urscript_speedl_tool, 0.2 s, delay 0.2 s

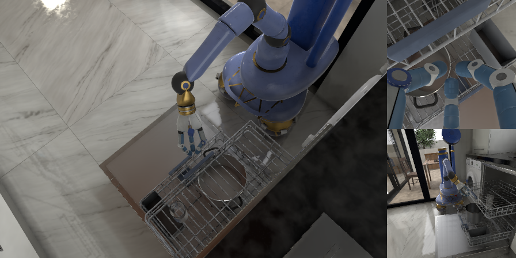R -45 972 363, 10 77 -63, -92 32 24, 13, tips 0 -15 147, 12 7 146, -12 7 146. Camera 1574, -4 91 42, 100 5 0

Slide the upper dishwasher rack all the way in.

speedl(in_tool([0.022, -0.065, 0.041, 0.00, 0.00, 0.00]), a=5)
rq_move(231)
set_thumb([0.000, 0.000, 0.000])
set_index([0.000, 0.000, 0.000])
set_middle([0.000, 0.000, 0.000])
